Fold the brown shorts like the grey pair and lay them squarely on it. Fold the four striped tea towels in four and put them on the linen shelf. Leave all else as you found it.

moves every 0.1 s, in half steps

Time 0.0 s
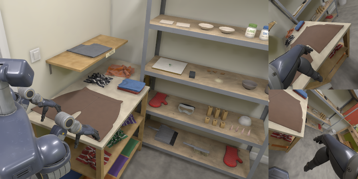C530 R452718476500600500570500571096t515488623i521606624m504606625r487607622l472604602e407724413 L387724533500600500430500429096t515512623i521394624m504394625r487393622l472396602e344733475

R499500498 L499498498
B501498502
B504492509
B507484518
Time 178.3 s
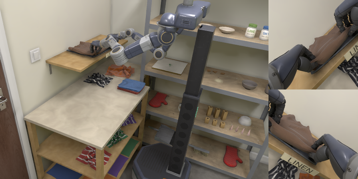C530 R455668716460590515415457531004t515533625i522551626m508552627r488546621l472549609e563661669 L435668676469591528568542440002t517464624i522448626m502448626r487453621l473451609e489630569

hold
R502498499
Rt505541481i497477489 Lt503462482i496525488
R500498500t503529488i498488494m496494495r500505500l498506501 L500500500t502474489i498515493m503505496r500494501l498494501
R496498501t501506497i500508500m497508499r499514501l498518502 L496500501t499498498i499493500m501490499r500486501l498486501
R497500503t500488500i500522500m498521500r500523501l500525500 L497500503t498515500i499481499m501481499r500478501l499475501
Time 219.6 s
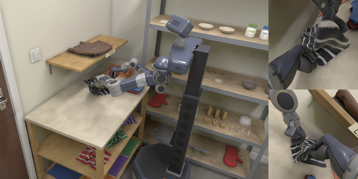C530 R469725674470595506406469517000t514540624i522549625m506544623r487547622l473549609e572728657 L442756661498600505541505409009t515463622i521440624m504437625r488440622l472438609e485685566

L504504499502500501500
Lm500502500
Lt501498500l500501500
L504504499500500500500t501498500i500501500l500501500
Lm500502500r500501500l500502500
Lt501497500i500502500
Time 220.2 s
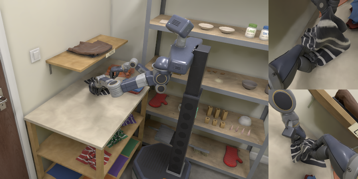C530 R469725674470595506406469517000t514540624i522549625m506544623r487547622l473549609e572728657 L442756661497600506541507409005t515461622i521442624m504439625r488443622l473441609e485686566

Lm500502500r500502500
Lt501497499i500502500m500503499l500501500
Lt501496499i500502500r500502500l500502500
L502504501
hold
Li500502499m500502500
Lr500501500
Lt500496499l500501500
Li500502500
hold
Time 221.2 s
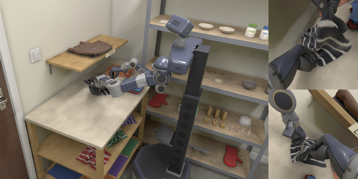C530 R469725674470595506406469517000t514540624i522549625m506544623r487547622l473549609e572728657 L442756661497600506541507409001t515459623i521444624m504442625r488446622l473444609e485686566

hold
Lt501496499m500502500r500501500
Ll500501500
L504498499i500503499
L505492497t500495498
L505482495m501502499r500501500
L505474495
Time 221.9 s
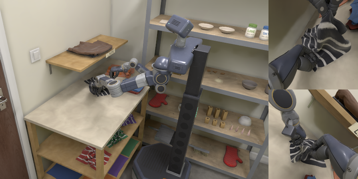C530 R469726674470595506406470517000t514540624i522549625m506544623r487547622l473549609e572728657 L442754660498600506541506409000t516458622i521444624m504443625r488447622l472445609e485685564

L506472492502496501500e495482483
L507472488505494503500e496482476
L508474483505494503500
L509478481504494501500
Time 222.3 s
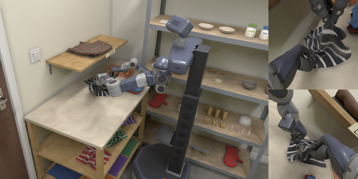C530 R469725674470595506406469517000t514540624i522549625m506544623r487547622l473549609e572729657 L443748658496600509544510411000t515458622i521444624m505444624r488448622l472445609e484681559

L508478477504494501500
L510480475505494503500
L508484477
L508490481502498501500
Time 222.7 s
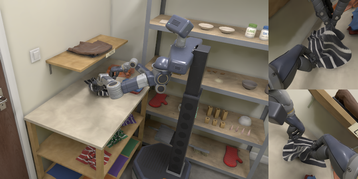C530 R469725674470595506406469517000t514540624i522549625m506544623r487547622l473549609e572729657 L445744653494599512548513413000t515458622i521444624m505444624r488448622l472445609e485680552

L506494490
L503498497500498500500
hold
hold
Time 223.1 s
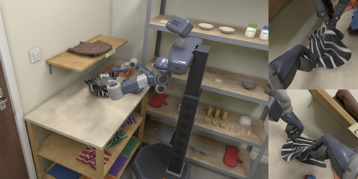C530 R469725674470595506406469517000t514540624i522549625m506544623r487547622l473549609e572729657 L445744651494599512549514414000t515458622i521444624m505444624r488448622l472445609e486681550

hold
R503496497 L506492490500498500500
R504494493 L508484477501494502500
R505492486 L511476464501492502500e509488463
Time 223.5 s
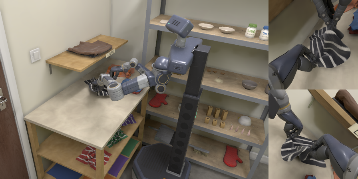C530 R469725673470595506406469517000t514540624i522549625m506544623r487547622l473549609e572729657 L446742648493599512551514415000t515458622i521444624m505444624r488448622l472445609e486680547

R505490480499500498500 L513470453502490501500e513488455
R507490478 L513466449502488501500e518490450
R505488478499500498500 L513466449502486501500
R505488478499500496500 L512466451501488502500
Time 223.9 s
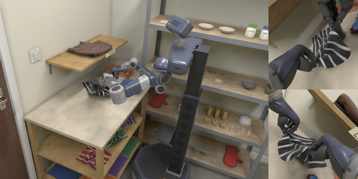C530 R470723668472596505406471517000t514540624i522549625m506544623r487547622l473549609e571728656 L448735637490599513559517421000t515458622i521444624m505444624r488448622l472445609e490678536

R505488478 L512468451500488500500
R506490476499500498500 L514468451500488500500
R506488474499500496500 L514466451501490502500
R506486474499500496500 L512466451502490501500
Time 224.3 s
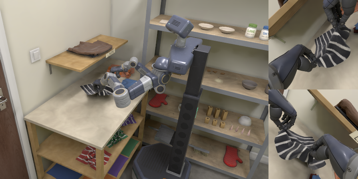C530 R470720662474597505405474518000t514540624i522549625m506544623r487547622l473549609e569727654 L450727626488598513565518426000t515458622i521444624m505444624r488448622l472445609e496677526

R505488472499498496500 L512468449502490501500e529484461
R506486469499500496500 L512468449501490502500e529480461
R506486469499500496500 L513470449500490500500t501496499e532482463
R506486467499500496500 L514470451500490500500e534486464
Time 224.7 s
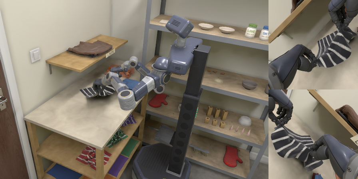C530 R471718655477597504404477518000t514541624i522549625m506544623r487547622l473549609e566726652 L452721614486598513571519432000t515458622i521444624m505444624r488448622l472445609e504674516

R506484467499500496500 L513468453501490502500e535484466
R505488472 L508474461501492502500e530486472
R503490481499500498500 L507482471500494500500e522490480
L505490488e510492489
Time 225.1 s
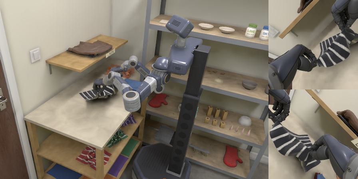C530 R472715649479598504404479518000t514541624i522550625m506544623r487547622l473549609e564724649 L454716606485598513574520436000t515457622i521444625m505444624r488448622l472445609e511671510

R502498499
hold
hold
hold
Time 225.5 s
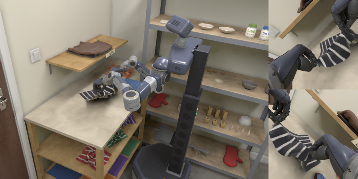C530 R472715650480598504404479518000t514541624i522550625m506544623r487547622l473549609e564724649 L454716606485598513574520436000t515457622i521444625m505444624r488448622l472445609e511670510

R504494501 L504494499
R502484501e499484498 L502484499e502488499
R502472501e499470498 L502472501e500476500
R502464501e500462500 L502464501e500464500
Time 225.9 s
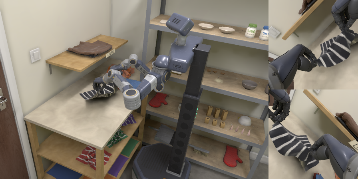C530 R472711649480598504404479518000t514541624i522550625m506544623r487547622l473549609e564720649 L454712606485598513574520436000t515457622i521444625m505444624r488448622l472445609e511667510

R504456501e498458499 L504456501e500458500
R502446501e493454498 L502446501e500452500
R502448501e493454498 L502448501e498454501
R502456501e498458499 L502456501e500458500
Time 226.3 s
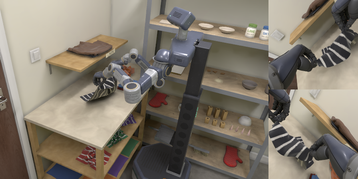C530 R472700650479598504404479518000t514541624i522550625m506544623r487547622l473549609e563711648 L454701606485598513574520436000t515457622i521444625m505444624r488448622l472445609e511657510

R502460501e500460500 L502460501e500460500
R502460501e498460501 L502458501e500460500
R504462501e500460500 L502460501e500462500
R504460501e500460500 L504460501e500460500
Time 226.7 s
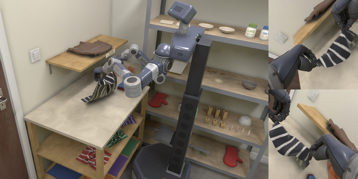C530 R472692650480598504404479518000t514541624i522550625m506544623r487547622l473549609e563702648 L454692606485598513574520436000t515457622i521444625m505444624r488448622l472445609e511648510

R502456501e498458501 L504458501e500460500
R502456501e498458501 L502456501e500458500
R502458501e498458501 L502456501e500458500
R504460501e500458500 L502458501e500460500
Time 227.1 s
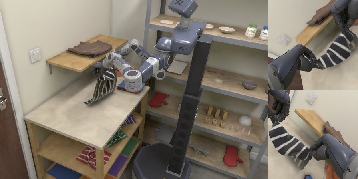C530 R472682650480598504404479518000t514541624i522550625m506544623r487547622l473549609e563693648 L454683606485598513574520436000t515457622i521444625m505444624r488448622l472445609e511639510

R504456501e498458499 L502456501e500460500
R502458501e498460499 L504458501e500460500
R502462501e500462500 L504462501e500462500
R502462501e500460500 L502462501e500462500
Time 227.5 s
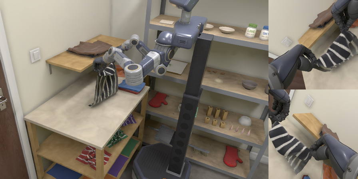C530 R472673650480598504404479518000t514541624i522550625m506544623r487547622l473549609e563684648 L454674606485598513574520436000t515457622i521444625m505444624r488448622l472445609e511630510

R504458501e498458501 L502458501e500460500
R504460501e500460500 L502460501e500462500
R502468501e505464503 L504468501e500466500
R502480501e505472503 L504480501e502476499
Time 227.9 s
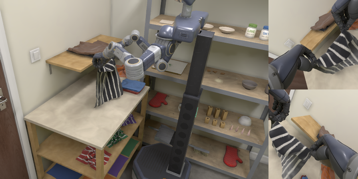C530 R472666650479598504404479518000t514541624i522550625m506544623r487547622l473549609e564675648 L454666606485598513574520436000t515457622i521444625m505444624r488448622l472445609e511622510

L502490501e500490500
Le498496501
hold
hold
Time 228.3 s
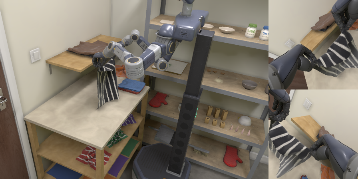C530 R471666650480598504404479518000t514541624i522550625m506544623r487547622l473549609e564674649 L453666606485598513574520436000t515457622i521444625m505444624r488448622l472445609e511620510

hold
R504496501
hold
hold
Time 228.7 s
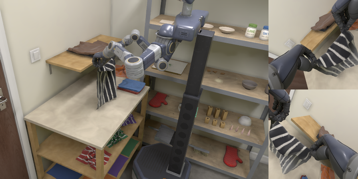C530 R472665650479598504404479518000t514541624i522550625m506544623r487547622l473549609e564674649 L454666606485598513574520436000t515457622i521444625m505444624r488448622l472445609e511620510

hold
hold
hold
hold
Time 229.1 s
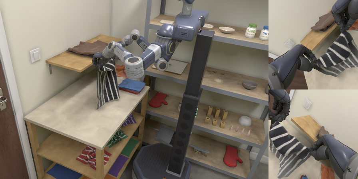C530 R472665650480598504404479518000t514541624i522550625m506544623r487547622l473549609e564674649 L453666606485598513574520436000t515457622i521444625m505444624r488448622l472445609e511620510

hold
hold
hold
hold
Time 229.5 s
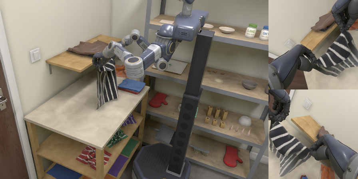C530 R472665650479598504404479518000t514541624i522550625m506544623r487547622l473549609e564674649 L453666606485598513574520436000t515457622i521444625m505444624r488448622l472445609e511620510

hold
hold
hold
hold
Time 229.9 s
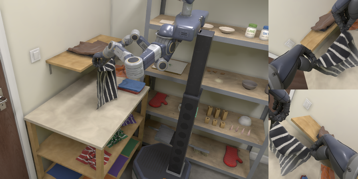C530 R472665650479598504404479518000t514541624i522550625m506544623r487547622l473549609e564674649 L453666606485598513574520436000t515457622i521444625m505444624r488448622l472445609e511620510

hold
hold
hold
hold
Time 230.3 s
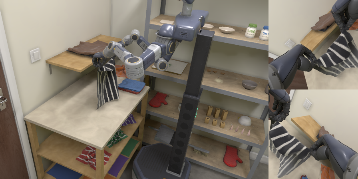C530 R472665650479598504404479518000t514541624i522550625m506544623r487547622l473549609e564674649 L453666606485598513574520436000t515457622i521444625m505444624r488448622l472445609e511620510

hold
hold
hold
hold
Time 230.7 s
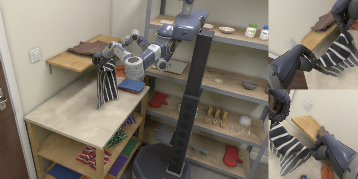C530 R472665650479598504404479518000t514541624i522550625m506544623r487547622l473549609e564674649 L453666606485598513574520436000t515457622i521444625m505444624r488448622l472445609e511620510

hold
hold
hold
hold
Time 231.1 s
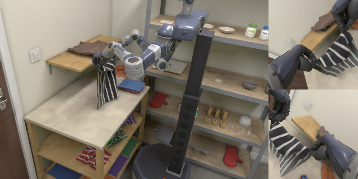C530 R472665650479598504404479518000t514541624i522550625m506544623r487547622l473549609e564674649 L453666606485598513574520436000t515457622i521444625m505444624r488448622l472445609e511620510

hold
hold
hold
hold
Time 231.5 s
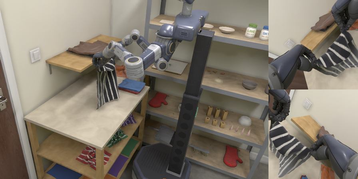C530 R472665650480598504404479518000t514541624i522550625m506544623r487547622l473549609e564674649 L453666606485598513574520436000t515457622i521444625m505444624r488448622l472445609e511620510

hold
hold
hold
hold
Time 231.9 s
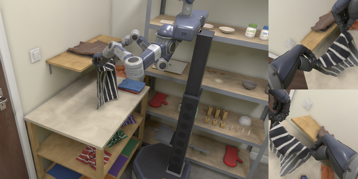C530 R472665650479598504404479518000t514541624i522550625m506544623r487547622l473549609e564674649 L453666606485598513574520436000t515457622i521444625m505444624r488448622l472445609e511620510

hold
hold
hold
hold
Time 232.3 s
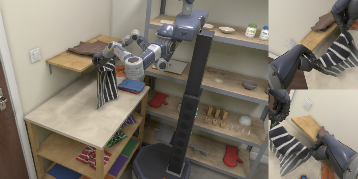C530 R472665650480598504404479518000t514541624i522550625m506544623r487547622l473549609e564674649 L453666606485598513574520436000t515457622i521444625m505444624r488448622l472445609e511620510

hold
hold
hold
hold
